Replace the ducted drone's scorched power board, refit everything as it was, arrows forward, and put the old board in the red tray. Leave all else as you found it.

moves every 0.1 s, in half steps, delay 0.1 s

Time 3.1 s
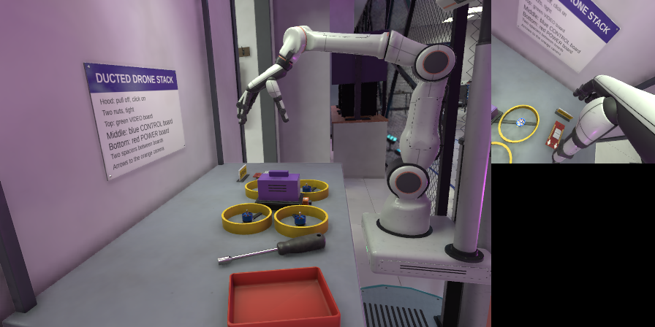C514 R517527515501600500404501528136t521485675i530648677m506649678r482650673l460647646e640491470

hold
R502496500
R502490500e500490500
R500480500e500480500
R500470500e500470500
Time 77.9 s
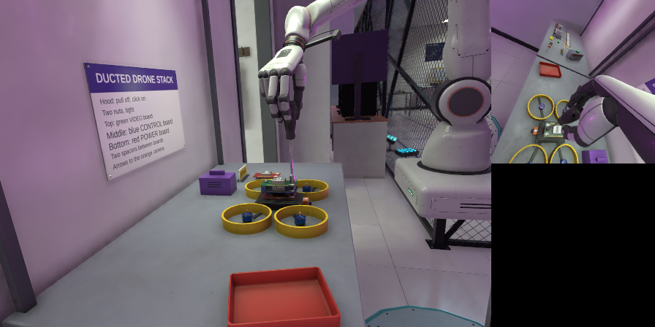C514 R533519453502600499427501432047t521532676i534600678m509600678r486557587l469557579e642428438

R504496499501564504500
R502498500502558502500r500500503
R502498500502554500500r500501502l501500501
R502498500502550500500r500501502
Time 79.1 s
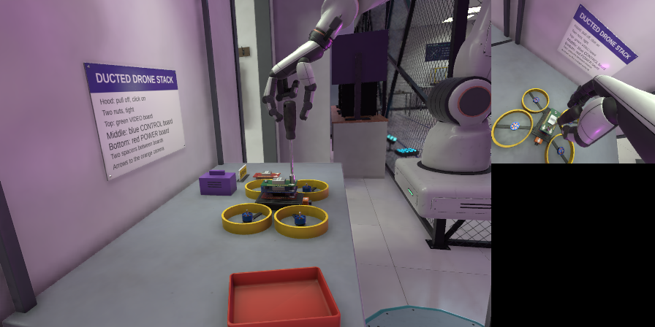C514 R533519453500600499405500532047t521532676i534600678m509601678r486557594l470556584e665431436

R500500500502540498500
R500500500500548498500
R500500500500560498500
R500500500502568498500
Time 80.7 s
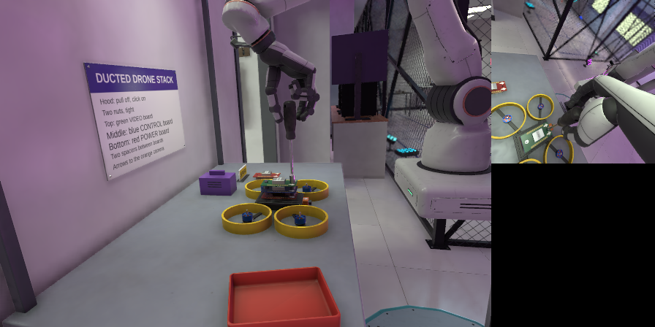C514 R532519453500600501599500514047t521532676i534600678m509601678r486557594l470556584e602436440

R502498502496600499500t500505500i500496500m500495500
R504498503496596499500
R504498501496586501500i500496500m500496500
R504496501496570501500i500499500
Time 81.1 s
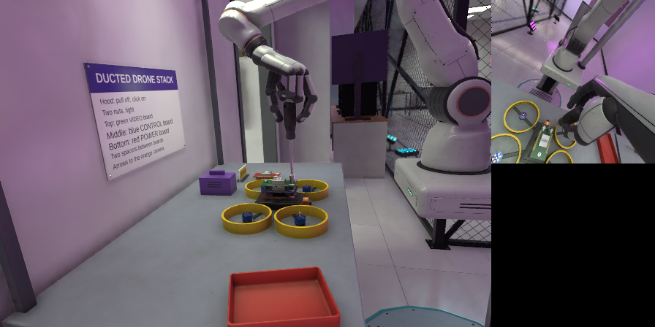C514 R533519453501600502587500451039t521536676i534597678m509596678r486557594l470556584e600438445

R502496500496548501500t501506499i499497500m500497499r500500498l500500498
R502496500497526504500t500503500i500496500m500496500r499500500l500500501
R502496500497512504500t500503500i500496500m500495500r500500501l500500501
Rt500502500i500496500m500496500r500500501
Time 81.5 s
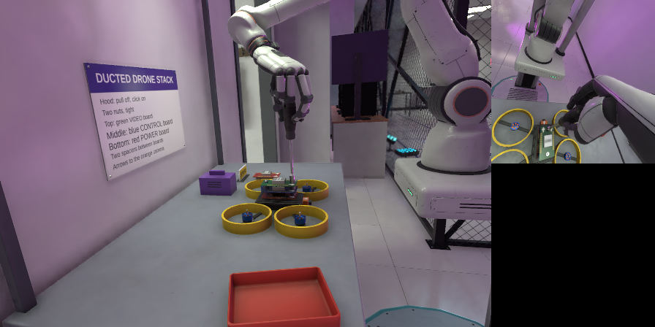C514 R533519453500600500567500426031t521540676i534593678m509592678r486557594l470556584e604436449

Rt500503500i500496500m500499500
Rt500499500i500496500
Ri500496500
R502500500500490500500t500504499i500499499m500497499l500500499
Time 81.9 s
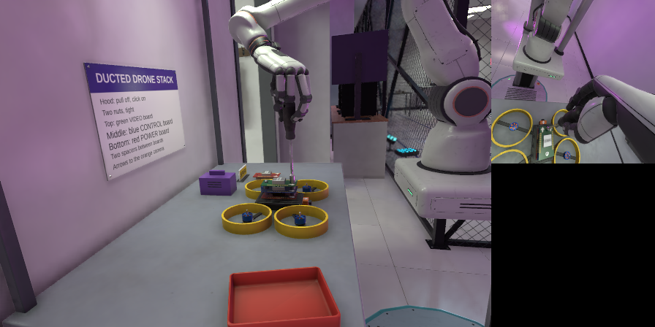C514 R533519453500600500567500426030t521539677i534589678m509591678r486557594l470556585e604436449

R504498501500468500500t501513497i499497499m500494498r500501496l500500497
R502498500502444500500t502518496i499495498m500492497r500500496l501501496
R502500498502422500500t501518496i499493498r500500496
R502500498502408500500t501516496m499492497r500500496l501501496
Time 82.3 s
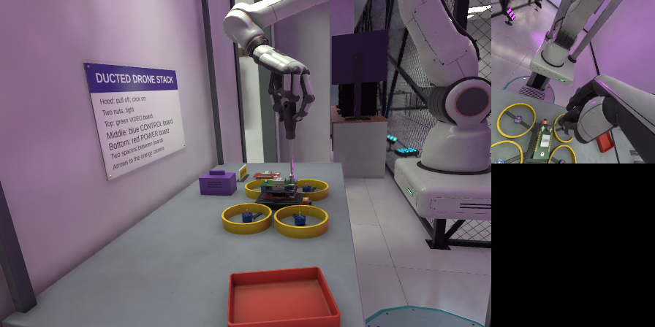C514 R533519453499600500591500458026t522542676i534589678m509590678r486557590l470556581e601437446

R502500498502400500500i499492498m499491497r500500496
R502500498502396498500r500501496l501501497
R502500498502392498500r500501496l500501497
R502498498502390500500
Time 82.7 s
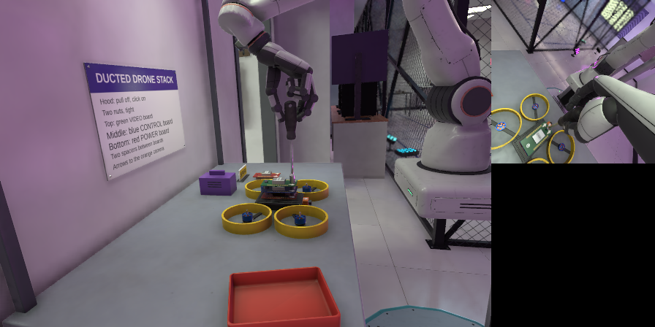C514 R532519453500600499595501532026t522542676i534589678m509590678r486558585l470558577e604435439

R504498499502388500500r499501496l500501497
R504498501504390501500
R504498501504392503500t500516496r499501497l500501497
R504498501502392502500
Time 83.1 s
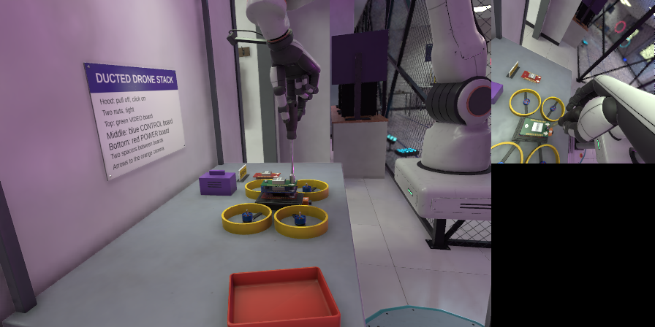C514 R532519453500600500539500592026t522542676i534589678m509590678r486559581l469559574e622429436

R504496501500392502500r500502498
R504496501500390502500
R504496501501394504500
R504496501501398504500
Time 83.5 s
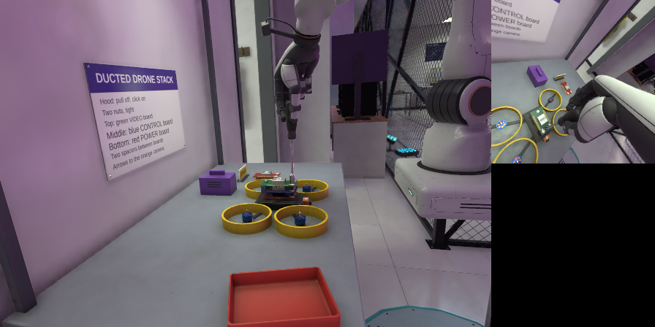C514 R533519453502600500460501592026t522542676i534588678m509590678r486560580l469559572e647428440

R504496501499416504500
R502496502499430504500
R502496502499438504500
R502494502499444504500
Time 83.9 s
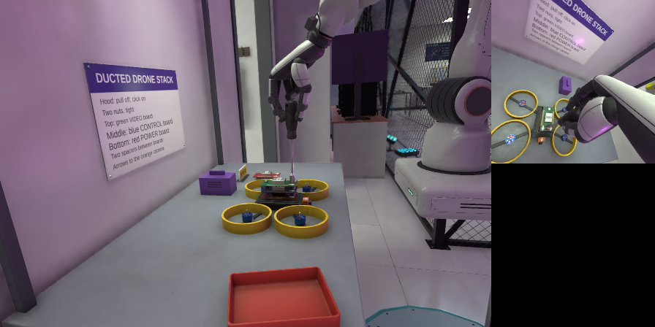C514 R533519452502600500417501556026t522542676i534588678m509590678r486560580l469559572e662430440

R502494502499452504500
R501496504499456504500
R499496504498458502500
R500496502498460502500
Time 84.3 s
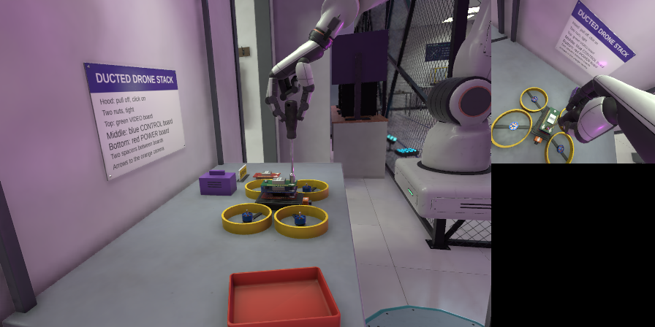C514 R533519453501600500403501524026t522542676i534588678m509590678r486560580l469559572e665431436

R500496502500460502500
R502496502500458502500
R499496504498458502500
R499498504498458502500
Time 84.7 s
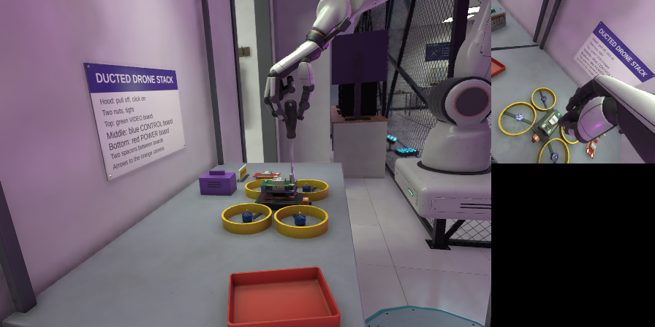C514 R533519453501600501400501493026t522542676i534588678m509590678r486560580l469559572e662430433

R500498502498458502500
R500498502498456502500
R500498502498450500500
R500498502500442500500
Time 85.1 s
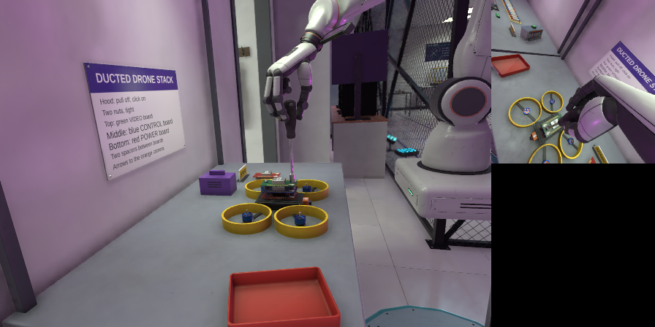C514 R533519453500600500409500459026t522542676i534588678m509590678r486560580l469559572e653429434

R499498504500438500500
R499498504498432500500
R500500502498422500500
R502502502498416498500
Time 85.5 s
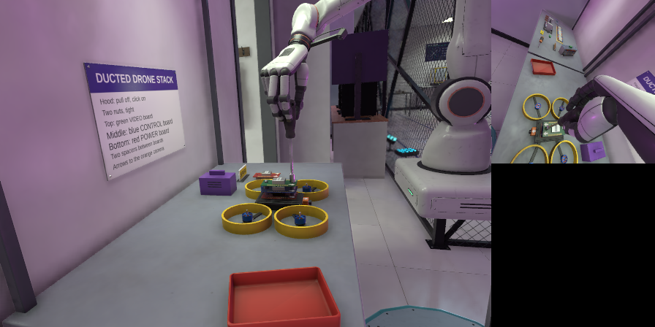C514 R533519453499600501442500419026t522542676i534588678m509590678r486560580l469559572e638428440

R502502502500406498500
R500502500500402498500
R498502500499418496500
R500502500499442496500t500512497i499495499m500494498
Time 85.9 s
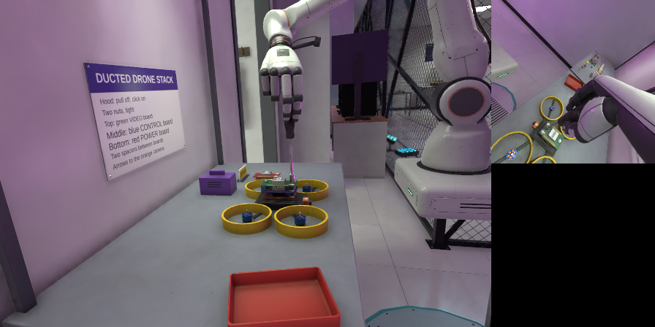C514 R533519453498600500506500400026t522542676i534588678m509590678r486560580l469559572e619431448

Rt500504499i500498499m500498499
R502500500501502496500t500499500i500501500m500501500
R504498501501518496500t500499500i500501500m500501500
R504498501500528498500t500498500i500502500m500502500
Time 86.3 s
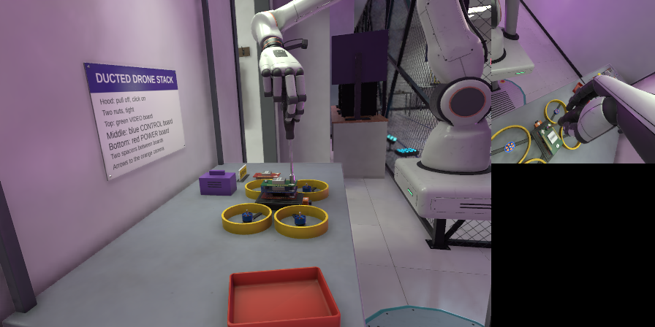C514 R533519453500600500511500401029t521540677i534590678m509592678r486560580l469559572e616431449

R504498501500542500500t500498500i500503500m500502500
R504498501500558502500t500495500i500507500m500506500r500499502l500499502
R504496501500576502500t500493500i500509500m500508500r500496504
R504496501500590502500r500498508l501497507
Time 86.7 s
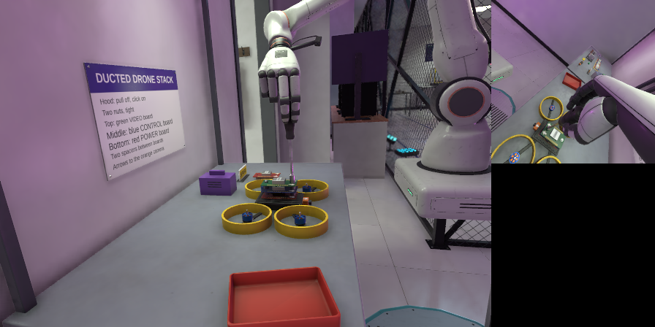C514 R533519453501600500469500405040t521536677i534596678m509597678r486559582l469558574e627429445

R504496501500592502500r500499506l501499504
R504496501500586502500r500500505l502497505
R502496498502578502500r500500503l501498504
R502496498501566504500r500500503l501498504
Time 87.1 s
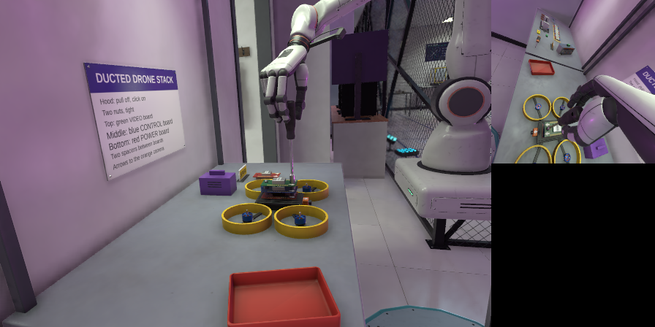C514 R533519453502600499418501442047t521532677i534600678m509601678r486557589l470555580e646428437

R502496498501558504500r500500503
R502498500502554502500r500500503l500500502
R502498500502550500500r500500503l500501502
R502498500502546500500
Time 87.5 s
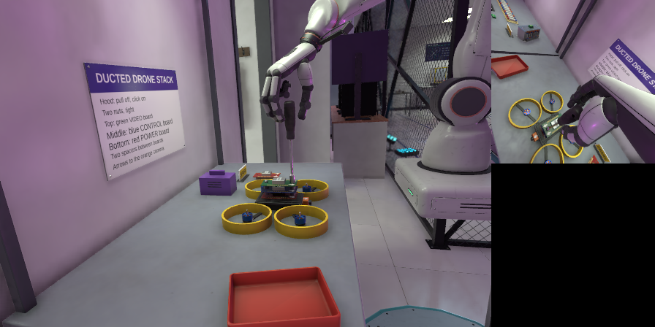C514 R533519453501600499402501480047t521532677i534600678m509601678r486557593l470555584e658430433

R502498498502542500500
R502498498502542500500
R500498500502542500500
R500500500502542500500
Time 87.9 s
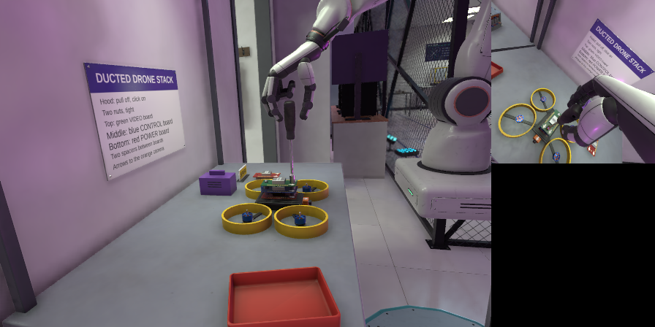C514 R533519453501600499401501513047t521532677i534600678m509601678r486557594l470555584e664431434

R500500498502542500500
R500498500502540500500
R500498500502540498500
R500500500502542498500
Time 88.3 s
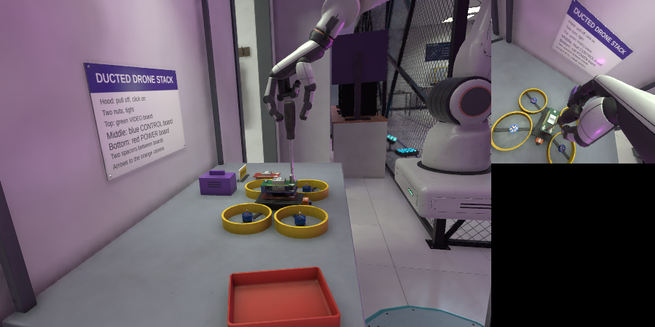C514 R533519453500600499410500543047t521532677i534600678m509601678r486557594l470555584e665431438

R500502500500550498500
R500500500500560498500
R500500500502568498500
R500502500502580498500
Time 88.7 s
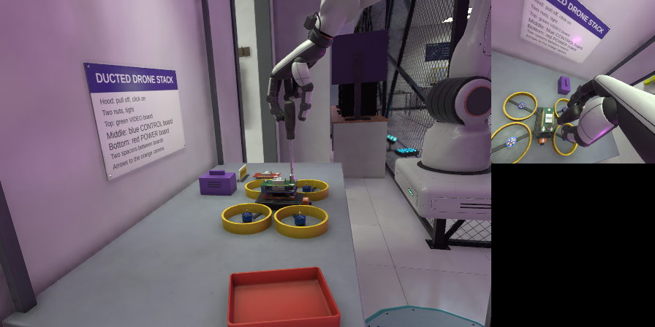C514 R533519453499600499437500577047t521532677i534600678m509601678r486557594l470555584e657429441

R500502500501592496500
R498502500501600496500
R498504500501602496500
R500504500499604496500
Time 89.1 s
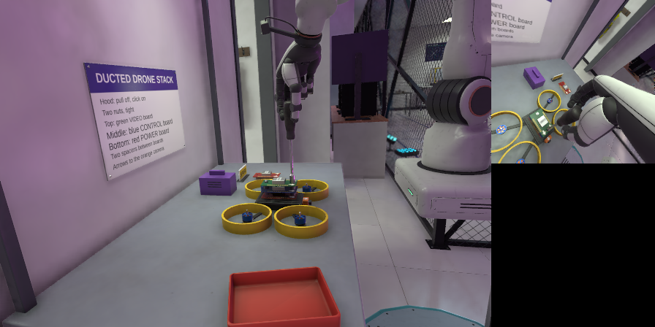C514 R532519453498600500505500600047t521532677i534600678m509601678r486557594l470555584e635428438

R502504500497604495500
R502504500497604495500
R502502502497606495500
R500502502497604495500
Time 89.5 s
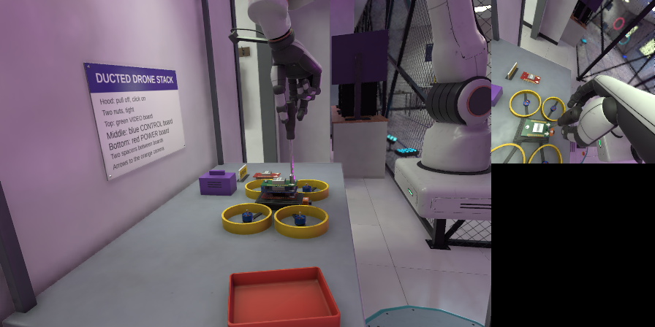C514 R533519453498600501574501567047t521532677i534600678m509601678r486557594l470555584e612432436

R502502502497604495500
R502502502496604497500
R502500502496604499500t500501500m500499500
R504498501496602499500t500505500i500496500m500494500
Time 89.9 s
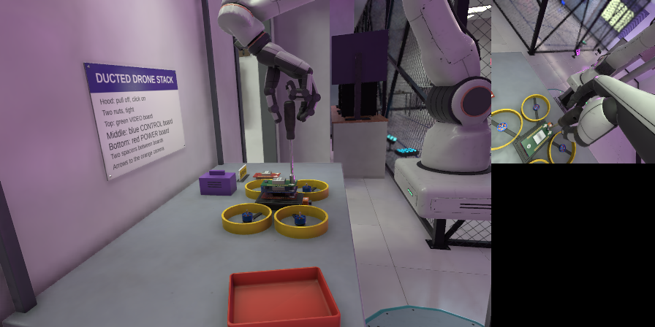C514 R532519453500600501600500495047t521532677i534600678m509601678r486557594l470555584e600437442

R504498503496598499500
R502498502496586499500t500504500i500496500
R502496500498570502500t500503499i499499500m500498499
R504496501497548504500t500501500i500499500m500498500
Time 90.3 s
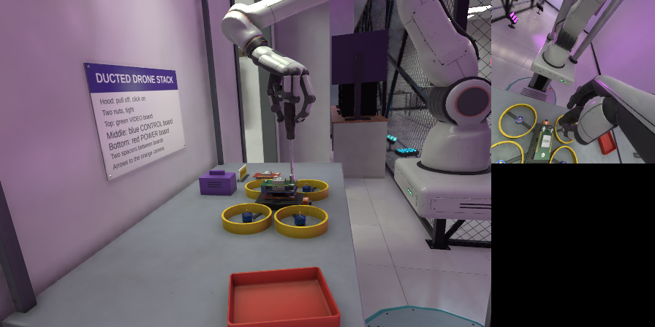C514 R532519453501600501576500436036t522538676i534596678m509595678r486557594l470555584e602437448

R504496501497528504500t500503500i500496500m500495500
R502496500498512502500
R502498498498502502500t500504500i500496500m500495500
Rt500499500i500496500m500500499
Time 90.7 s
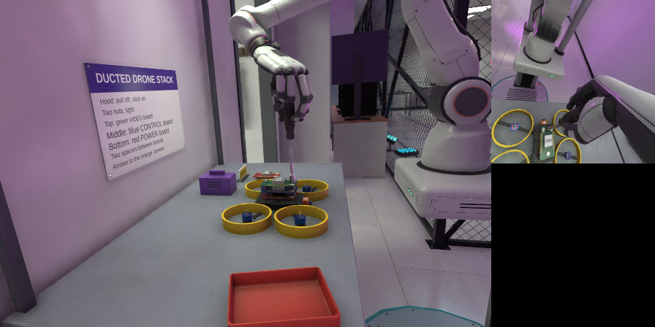C514 R533519453501600500567500426031t522539677i534592678m509591678r486557594l470555584e604436449

Ri500496500
Ri500496500
R502498500500490500500i500496500
R502498500500468500500i500496500
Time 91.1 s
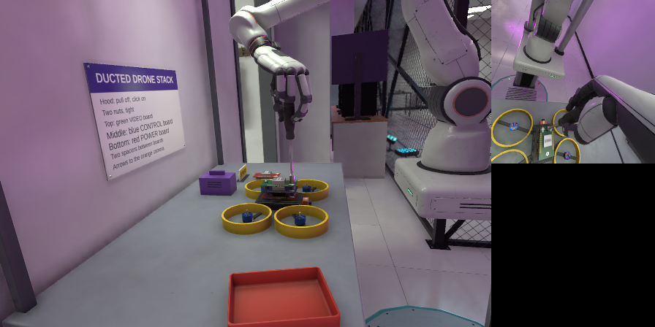C514 R533519453500600500569500428030t522538677i534587678m509592678r486557594l470555584e604436449

R502498500500444500500i500495500m500501500
R502500500500422500500i500495500
R500500498502408500500i500495500
R501500496502400500500i500495500
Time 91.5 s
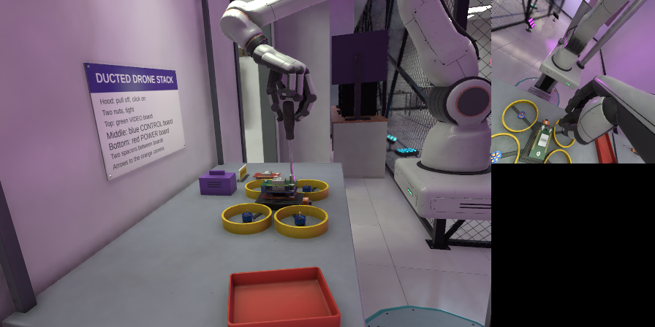C514 R532519453499600499597500474028t522538677i534581678m509593678r486557594l470555584e600437444

R502500498502394500500i500495500
R504500499504392499500i500495500
R504498499504392499500t500502500i499499500
R502496498502392500500t500509498i499497498m500497499r500500498l500500499
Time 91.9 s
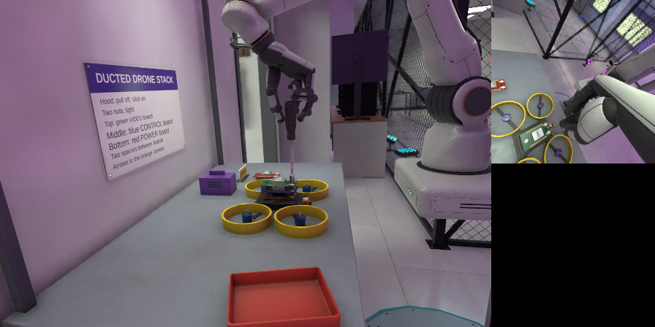C514 R532519453500600499585500552025t522538677i534576678m509593678r486557594l470555584e607434437

R504496501502392500500t499504500i500497500m500498500r499500500l501500500
R504496501502390502500t499505500m500496500r500500501
R504496501502390502500t500502501m500497501r500500501l500500501
R504496501502390502500t500504501m500496501
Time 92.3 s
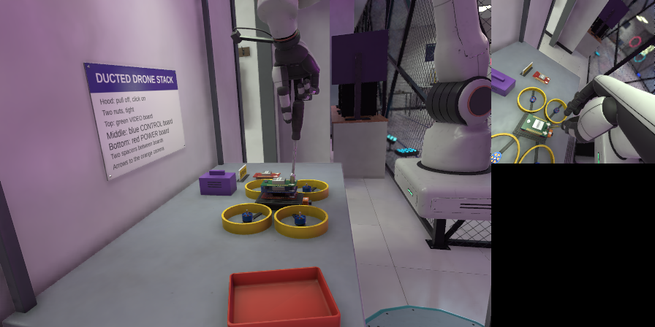C514 R532519453501600499521501598015t521545676i534573678m509589678r486557594l470555584e628428437

R504496501501392504500t500505500m500496500
R504496501499394504500t500505500m500495500
R504496503499398504500t499506500m500495500
R504494503501414504500m500495500
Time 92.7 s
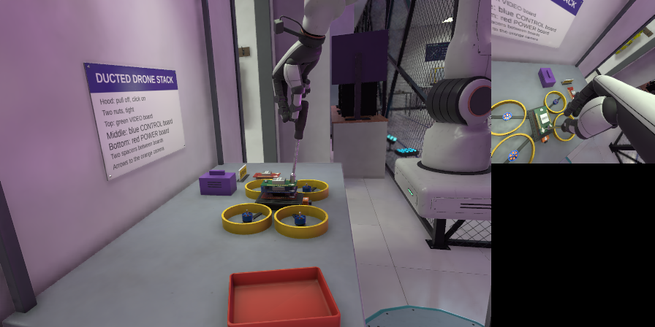C514 R532519453502600499444502583006t523551677i534573678m509584678r486557594l469555585e653429441

R504496503501430504500t499505500m500495500
R502498502499438504500t499505500m500495500
R502496502497444504500t499505500m500495500
R501496504499450504500t499504500m500494500
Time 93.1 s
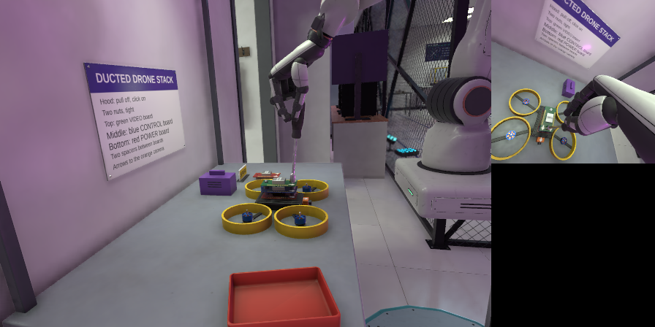C514 R533519452502600500412502547000t522557677i534573678m509578678r486557594l469555585e663431439

R501498504499456504500t499506498i499498499m500497498r500500499l501500499
R501498504499460504500t500512496i498492498m500495497r500500496l501501497
R501498504498460502500t500518493i497489496m499493495l501501496
R501496504498458502500r500500496l501501496
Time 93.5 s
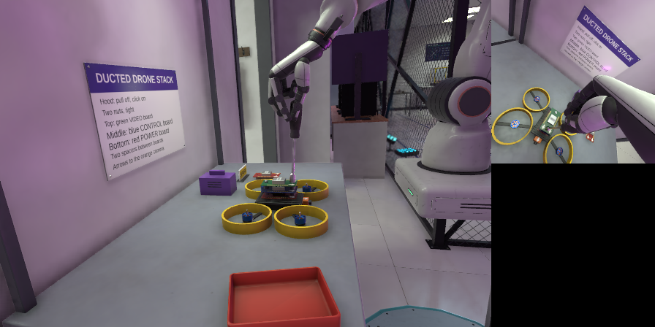C514 R533519452501600500401501517000t523560676i534572679m509575677r486557591l470556582e664431435

R501496504500458502500m499493497r500500496l501501496
R501496504500458502500r500500496
R501498504498458502500r500501496l500501497
R499498506498456502500r500501496l500501497
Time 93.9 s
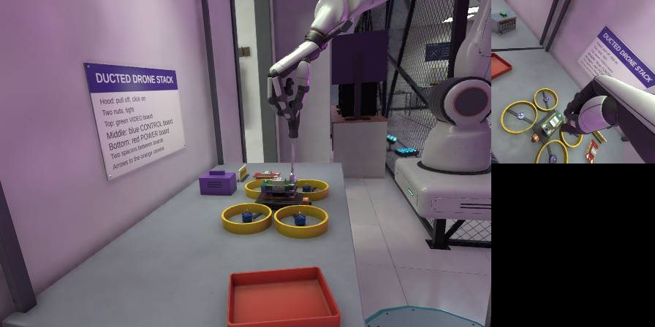C514 R533519452501600500401501485000t522561676i534572678m508573677r486557586l470557578e660430433

R499498506500456502500r500501496l500501497
R499498504500450500500r499501496l500501497
R501498504498442500500l500501497
R499498506498438500500r499501497
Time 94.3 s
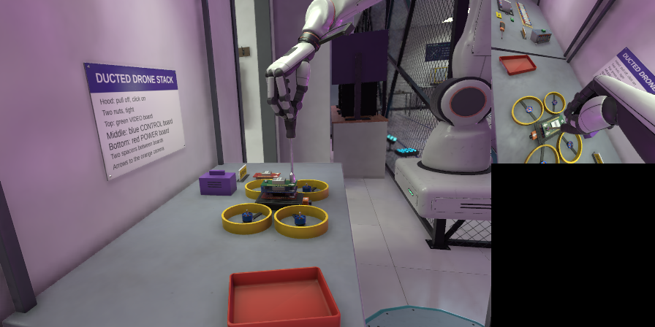C514 R533519452500600501414500449000t522561676i534572678m508573677r486558581l469559574e650428435

R499500506498430500500r500502498
R499500504498422500500
R499502504500414500500r500502499
R499502504500406498500
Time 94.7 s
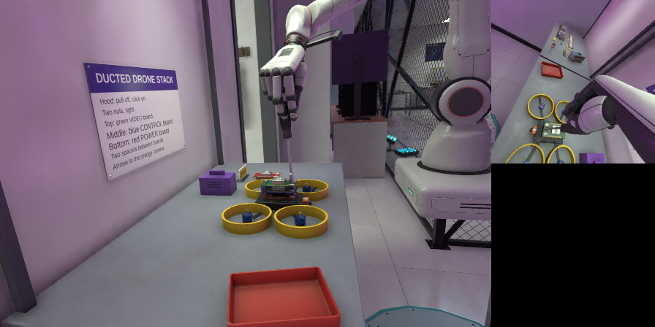C514 R533519453499600501449500414000t522561676i534572678m508573676r486560580l469559573e638428440

R499502504498404498500
R498504502498418498500
R498502500499442496500t501514495i497490497
R500502500t500504497i499499499m500503499r500499502l501499502
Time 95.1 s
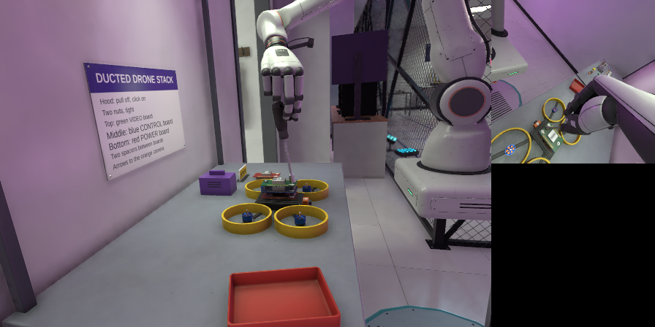C514 R533519453499600500515500401000t522561676i534572679m508572676r486561579l469559573e617431448

R500502502499502496500t499486501i500514501m501515501r500498505l501499505
R502500502500518498500t499474501i501525500m501524502r500497511l501497510
R502498502500528500500t499472502i501524500m501524502r500498507
R502498500500542500500t499475501i500517499m500514501
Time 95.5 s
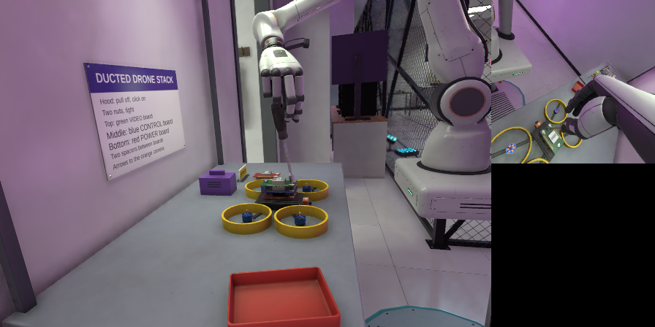C514 R533519453500600500505500400033t521539677i534593679m509595678r486557589l470556581e618431448

R504498501500558500500t500491500i499507499r500500503l500500503
R504496501500576502500t500499500
R504496501500590502500t500503500r500500503
R504496501500590502500r500500502
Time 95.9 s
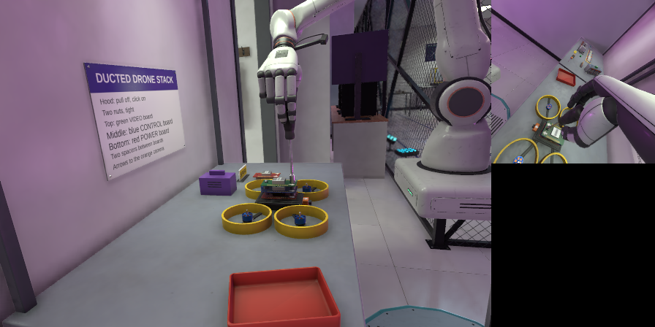C514 R533519453502600500453501412048t521531677i533600678m509600678r486557592l469556584e632428443

R504496499499586504500r500500502
R504496499501578504500
R504496499502566502500
R502496500502556502500
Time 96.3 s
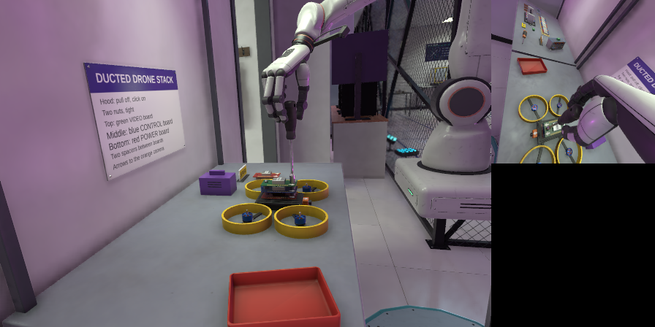C514 R533519453502600499412501453047t521532677i533600678m509600678r486557594l469556584e650428435

R502498498502552502500
R502498498502550502500
R502498500502546500500
R500498500502542500500
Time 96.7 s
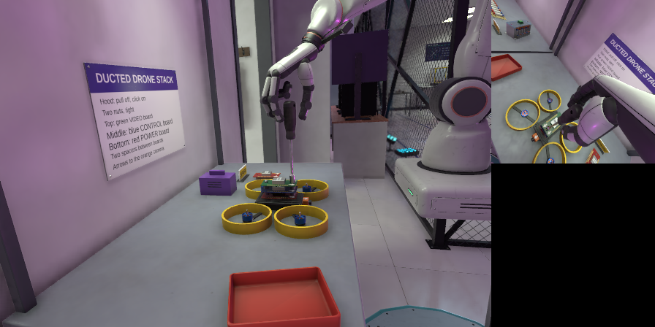C514 R533519453501600499401501489047t521532677i533600678m509600678r486557594l469556584e660430433

R500498498502542500500
R500498498502542500500
R502498498502540500500
R502500500502540500500
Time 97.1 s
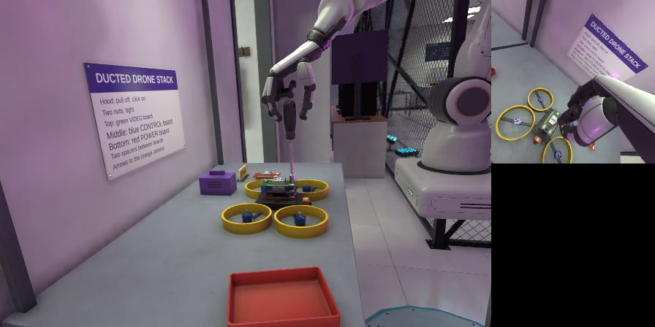C514 R533519453501600499402501521047t521532677i533600678m509600678r486557594l469556584e665431435

R500500500502540500500
R500500500502542498500
R500500500502542498500
R500500500500548498500
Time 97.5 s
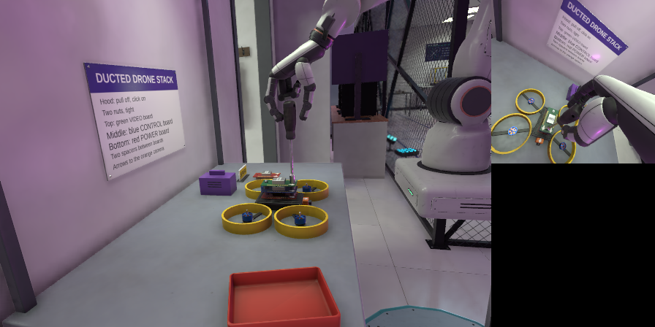C514 R533519453500600499413500550047t521532677i533600678m509600678r486557594l469556584e664431439

R500500500500560498500
R500500500502570498500
R500502500502580498500
R500502500501594496500
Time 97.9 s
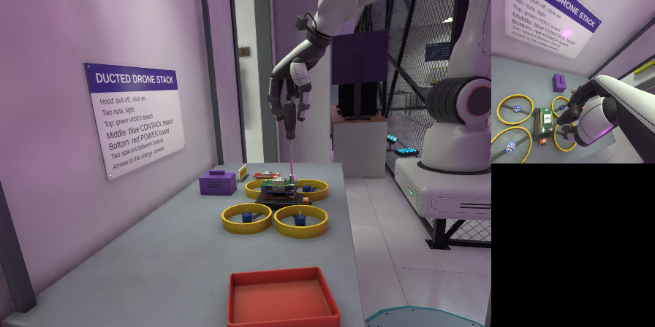C514 R533519453499600499449500586047t521532677i533600678m509600678r486557594l469556584e653429441

R498502500501602496500
R498504500501604496500
R500504500499606496500
R502502500499602496500
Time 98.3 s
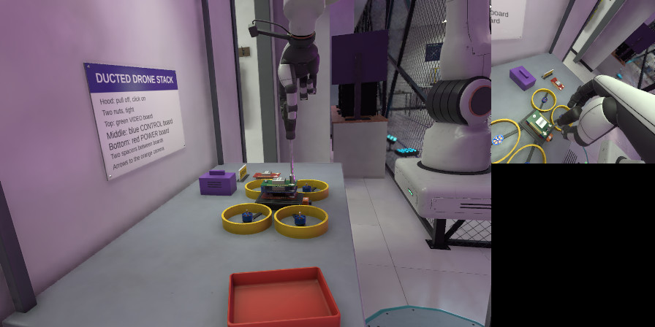C514 R532519453498600500524500597047t521532677i533600678m509600678r486557594l469556584e628428437

R502502502499604496500
R502504502497606495500
R500504502497604495500
R502502500496602497500
